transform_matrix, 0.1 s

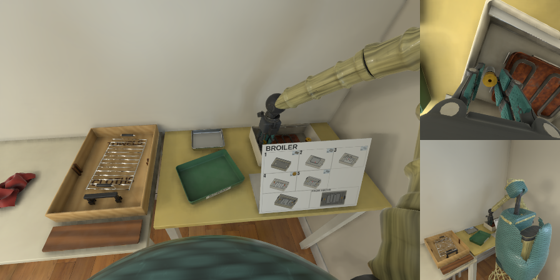R 737 -325 77, -1 1 -100, 11 -99 -1, 33. Base. Head -4 47. Camera 130 -7 762, 68 -5 -73, -7 -100 0
matrix: 0.994 0.108 -0.009 0.737 0.108 -0.994 0.007 -0.325 -0.009 -0.008 -1.000 0.077; gripper: 0.033
base: 0.000 0.000 0.000
head: -0.068 0.821

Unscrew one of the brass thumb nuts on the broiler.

matrix: 0.934 -0.356 -0.008 0.737 -0.356 -0.934 0.003 -0.325 -0.009 0.001 -1.000 0.078
head: -0.068 0.823
